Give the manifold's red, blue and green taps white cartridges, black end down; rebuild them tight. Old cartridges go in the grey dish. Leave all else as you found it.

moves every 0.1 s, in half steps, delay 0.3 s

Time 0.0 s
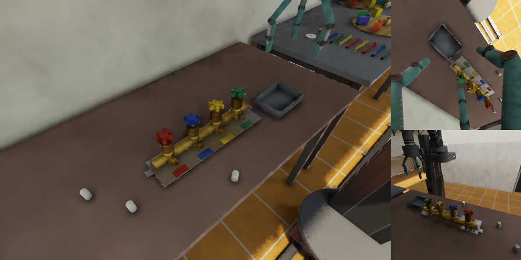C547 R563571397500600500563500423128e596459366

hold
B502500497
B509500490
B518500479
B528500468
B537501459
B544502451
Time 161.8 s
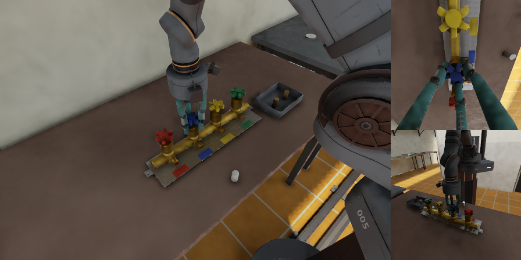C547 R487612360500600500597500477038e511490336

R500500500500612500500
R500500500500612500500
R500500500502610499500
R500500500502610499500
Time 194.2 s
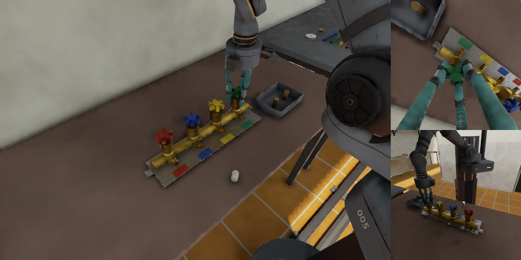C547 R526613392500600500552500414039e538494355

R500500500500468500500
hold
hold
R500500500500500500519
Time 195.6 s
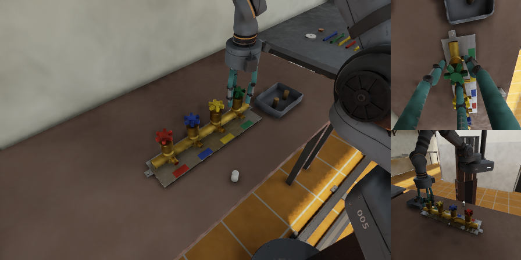C547 R526613392500600500595500470058e539493356

R498500501502594499500
R500500500502606499500
R499500498500610500500
R500500500500610500500
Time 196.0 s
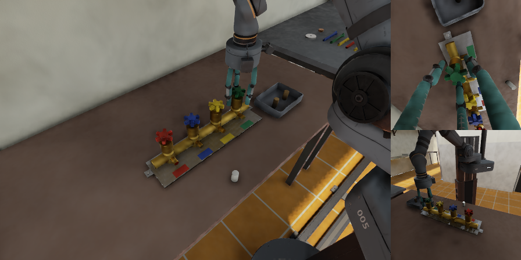C547 R526613392500600500584500446058e538493356

R500500500500610500500
R500500500500612500500
R500500500500612500500
R500500500500610500500
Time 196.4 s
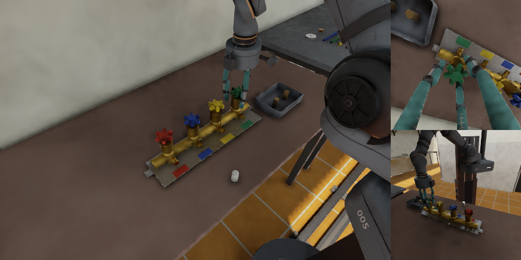C547 R526613392500600500519500402058e537494355

R500500500500610500500
R500500500500610500500
R500500500502610499500
R500500500502612499500
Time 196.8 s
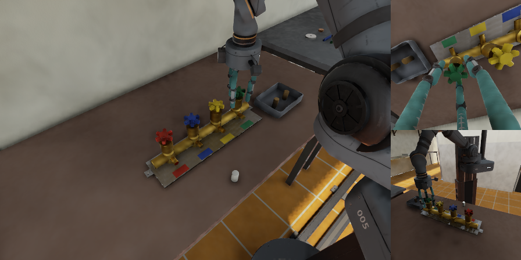C547 R526613392500600500440500420058e535495353

R499500498500610500500
R500500500500610500500
R501500502502610499500
R500500500502610499500
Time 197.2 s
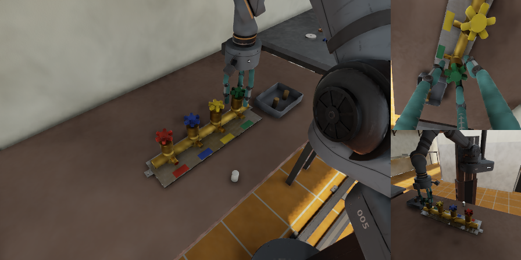C547 R526613392500600500400500491058e534496351

R499500498500610500500
R500500500501610502500
R500500500502610499500
R500500500502610499500
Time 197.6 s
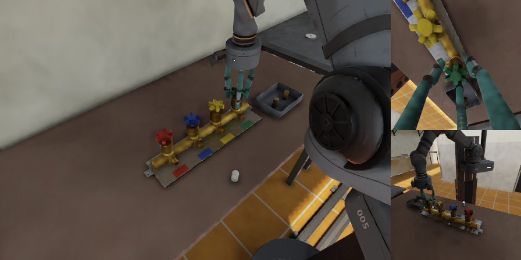C547 R526613392500600500426500567058e533498350

R500500500500610500500
R500500500500610500500
R500500500500602500500
R500500500500586500500
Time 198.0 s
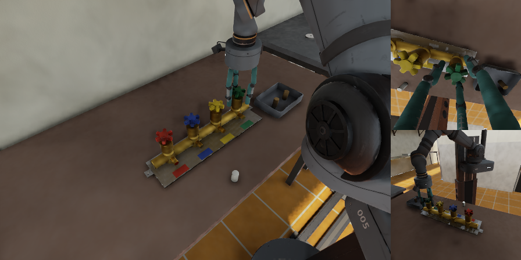C547 R526613392500600500500500600058e533500348

R500500500500550500500
R500500500500518500500
hold
R500500500
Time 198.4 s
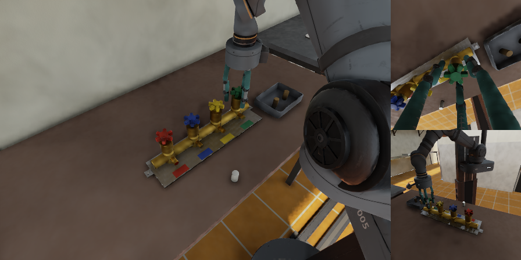C547 R526613392500600500568500573058e532501347

R500500500500500500460
R500500500500500500460
R500500500500500500460
R500500500500500500460
R500500500500500500460
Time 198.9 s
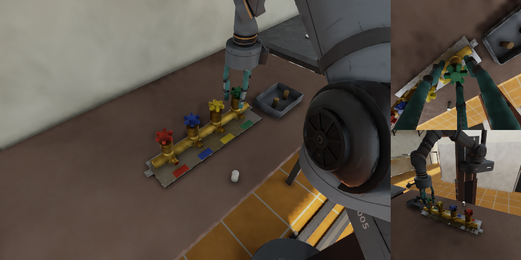C547 R526613392500600500574500568057e532502346

R500500500500500500490
R500500500500498500490
R500500500500498500490
R500500500500494500500
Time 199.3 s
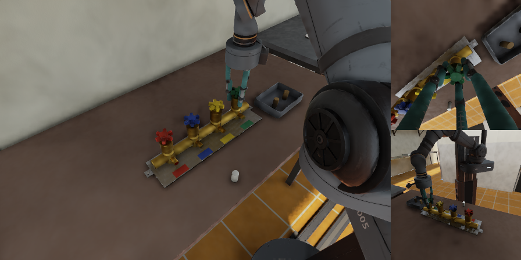C547 R526613392500600500574500567039e532502346

R500500500500464500500
R500500500500430500500
R500500500500406500500
R500500500500394500500
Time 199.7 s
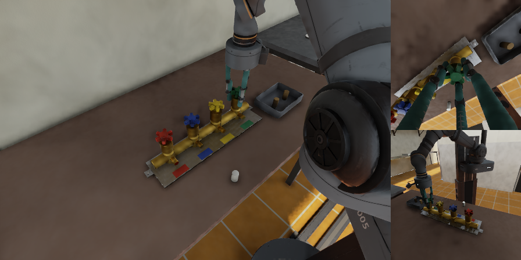C547 R526613392500600500572500569039e532502346

R500500500500390500500
R500500500500390500500
R500500500500388500500
R500500500500388500500
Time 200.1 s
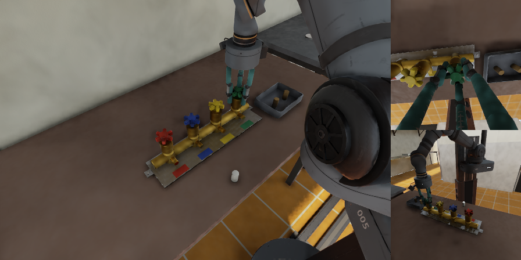C547 R526612392500600500516500599038e533500348

R500500500500390500500
R500500500500390500500
R500500500500388500500
R500500500500388500500
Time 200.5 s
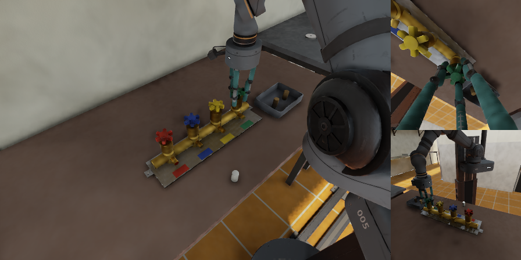C547 R526612392500600500438500578038e533498349

R500500500500390500500
R500500500500390500500
R500500500500390500500
R500500500500390500500
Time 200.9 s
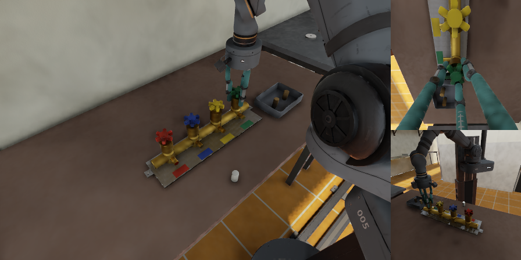C547 R526612392500600500400500507038e534497351

R500500500500388500500
R500500500500388500500
R500500500500390500500
R500500500500388500500
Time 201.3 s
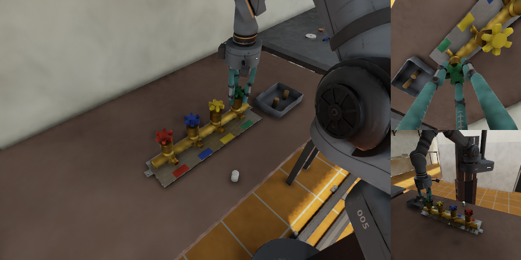C547 R526612392500600500427500431038e535495352

R500500500500390500500
R500500500500390500500
R500500500500388500500
R500500500500390500500
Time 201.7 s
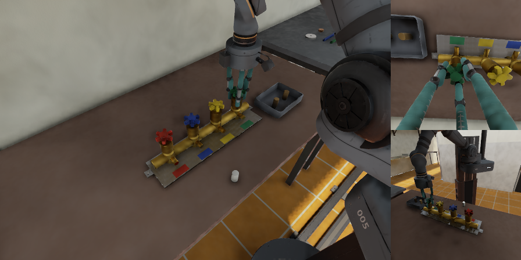C547 R526612392500600500502500400038e536494354

R500500500500400500500
R500500500500414500500
R500500500500448500500
R500500500500480500500
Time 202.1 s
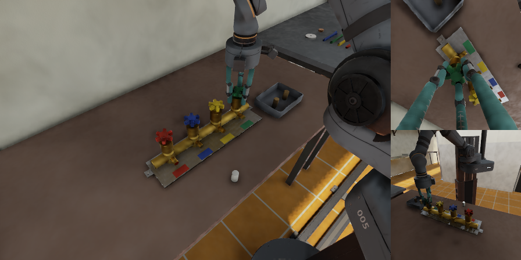C547 R526612392500600500575500434038e538493355

hold
hold
R500500500500502500519
hold
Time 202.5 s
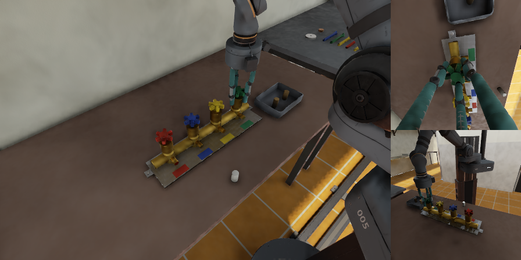C547 R526612392500600500596500470038e539493356

R500500500500500500500
hold
hold
hold
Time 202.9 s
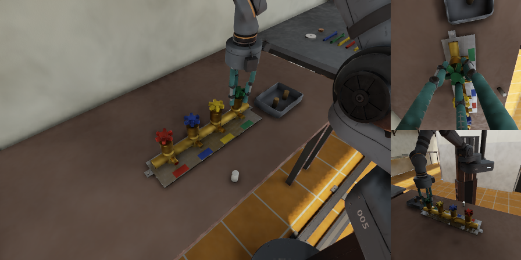C547 R526612392500600500595500470043e539493356

R500500500500504500500
R500500500500524500500
R500500500500550500500
R500500500500580500500
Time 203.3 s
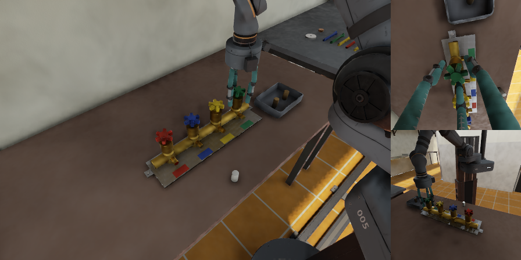C547 R526612392500600500595500470058e539493356

R500500500500600500500
R500500500500610500500
R500500500500610500500
R500500500500610500500
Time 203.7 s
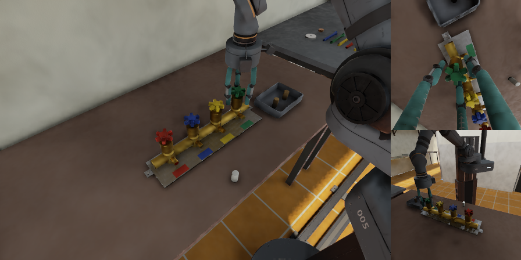C547 R526612392500600500579500439058e538493355

R500500500500610500500
R500500500500610500500
R500500500500610500500
R500500500500610500500
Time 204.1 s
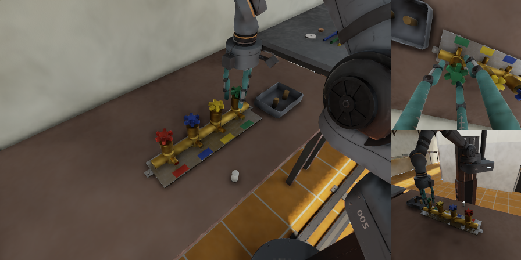C547 R526612392499600500509500400058e537494354

R499500498500612500500
R500500500500610500500
R500500500500610500500
R502500499500610500500
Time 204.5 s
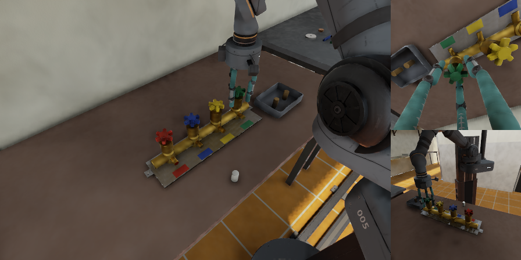C547 R526612392499600500432500427058e536495353

R500500500500612500500
R500500500500612500500
R500500500502610499500
R500500500502610499500
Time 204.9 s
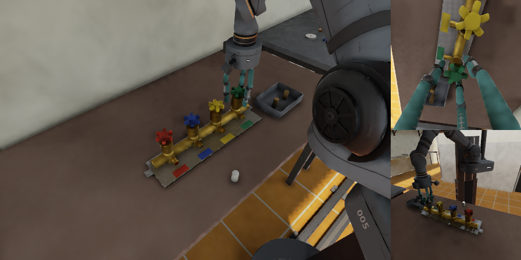C547 R526612392499600500400499500058e535496351

R500500500500606500500
R500500500500588500500
R500500500500566500500
R500500500500536500500
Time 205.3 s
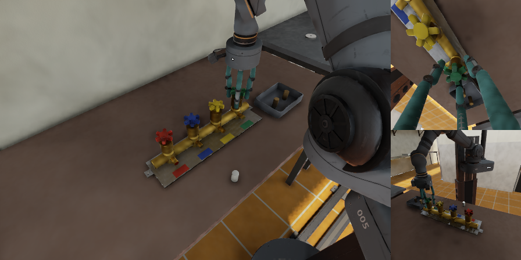C547 R526612392500600500434499575058e533498349

hold
hold
R500500500500500500460
R500500500500500500460
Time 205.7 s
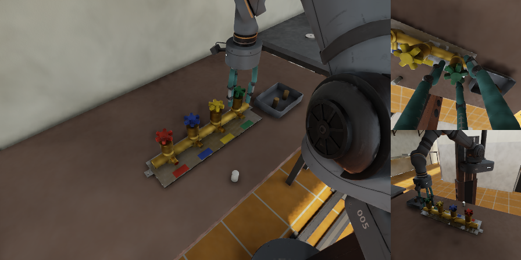C547 R526612392500600500478500597058e533499348

R500500500500500500460
R500500500500500500460
R500500500500500500460
R500500500500500500490
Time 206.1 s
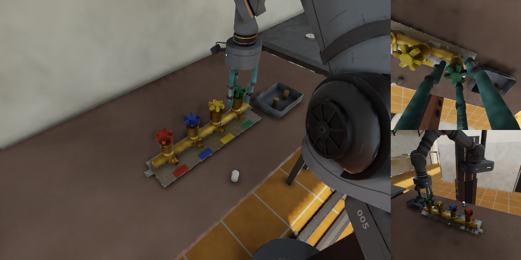C547 R526612392500600500478500598050e533499348

R500500500500500500490
R500500500500500500490
R500500500500496500500
R500500500500478500500
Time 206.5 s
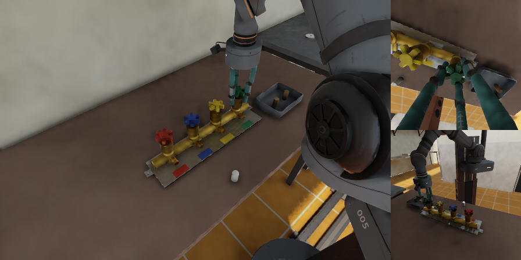C547 R526612392500600500478500598039e533499348

R500500500500452500500
R500500500499424498500
R500500500499402498500
R500500500500392500500
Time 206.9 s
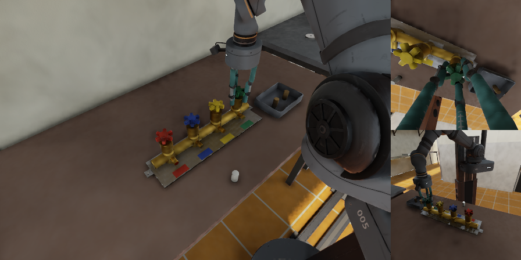C547 R526612392500600500472500596038e533499348

R500500500500390500500
R500500500500390500500
R500500500500390500500
R500500500499390498500
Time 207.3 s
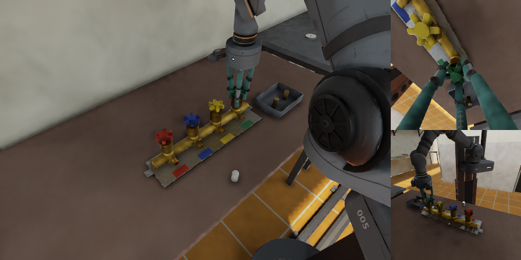C547 R526612392500600500418500557038e534497350

R500500500499392498500
R500500500500390500500
R500500500500390500500
R500500500500390500500
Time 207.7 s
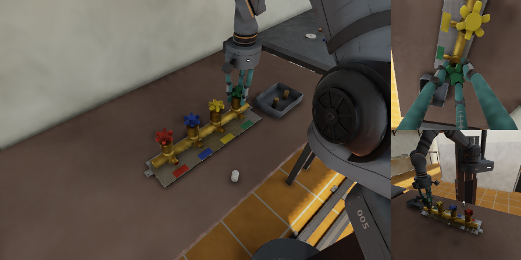C547 R526612392500600500402500478038e535496351

R500500500500390500500
R500500500500390500500
R500498500500390500500
R500498500500390500500
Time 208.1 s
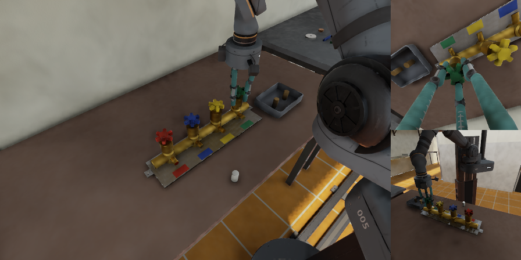C547 R526612392500600500449500414038e536495353

R500498500500390500500
R500496500500390500500
R500496500500394500500
R500496500502412499500
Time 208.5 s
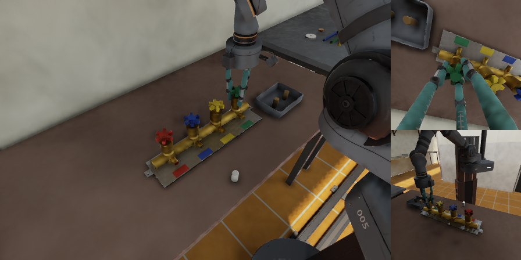C547 R526612392500600500529500404038e537494354

R500496500502438499500
R500498500500466500500
hold
hold
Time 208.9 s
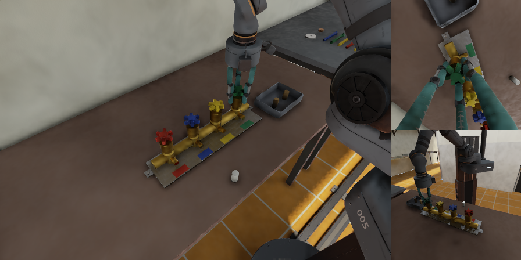C547 R526612392500600500587500451038e538493355

hold
R500480500
R500460500
R503442497
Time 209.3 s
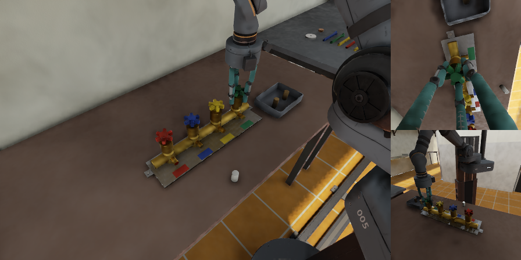C547 R526611392500600500593500464038e539493355

R509440490
R525468467
R543508444
R553538433
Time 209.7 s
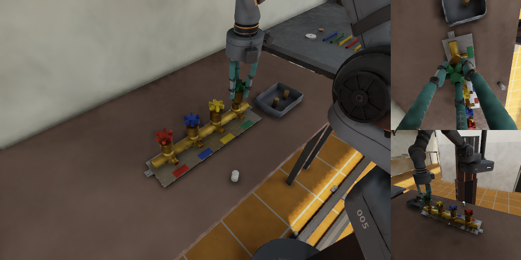C547 R527604392500600501593500464038e540488352

R555556432
R549572439
R539582450
R524584470
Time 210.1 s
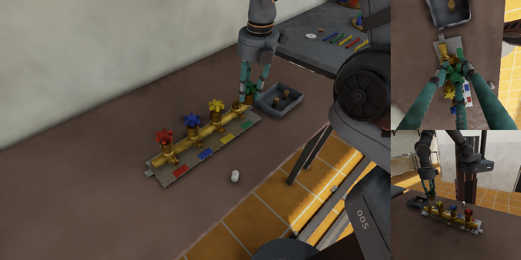C547 R535604382499600501593501464038e544482347

R511574486
R502552495
R499528498
R500510500
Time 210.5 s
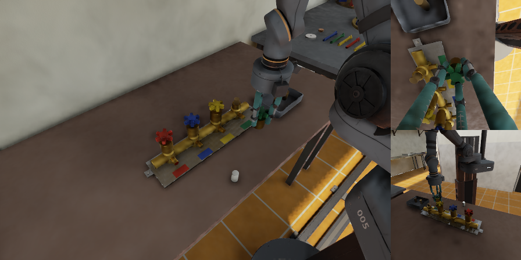C547 R543621371500600500593500464038e547490355

hold
hold
R500500500
hold
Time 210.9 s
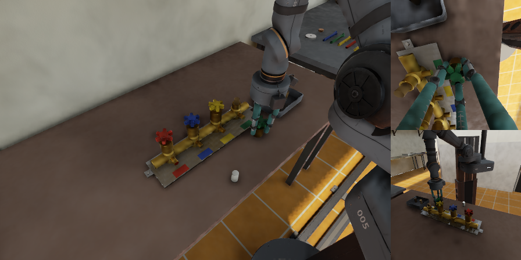C547 R544628371500600500593500464038e546496360

hold
hold
hold
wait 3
R500500500500500500519
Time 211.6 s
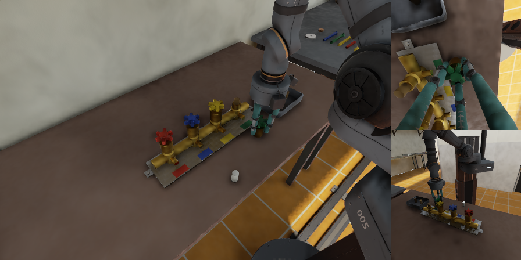C547 R544628371500600500593500464038e546496360

hold
hold
hold
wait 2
R500496500
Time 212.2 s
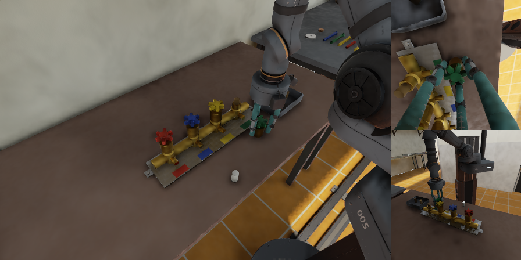C547 R544628370500600500593500464052e546496360

R500476500
R500454500
R499430503
R493420510
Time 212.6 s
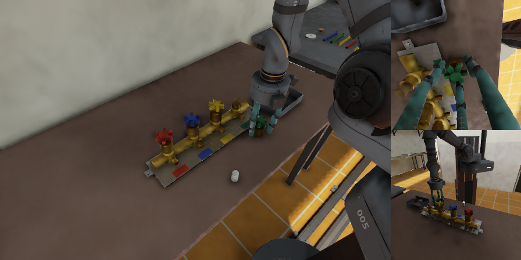C547 R544627370500600500593500464057e546496360

R473432534500504500500
R454450560499506498500
R439470575497506499500
R438486578500506500500
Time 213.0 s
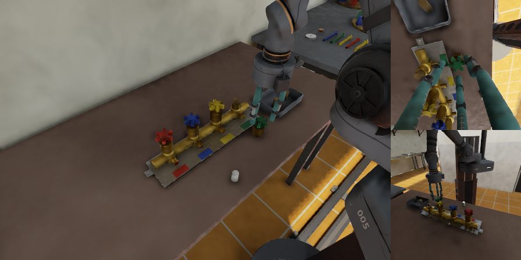C547 R542612372500600501593500463057e547485351

R450510564500506500500
R462530547501504502500
R481540526
R493536510
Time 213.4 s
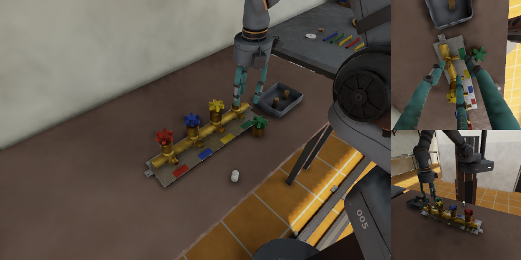C547 R530607387501600500591499459057e542486351

R500522500
hold
hold
hold
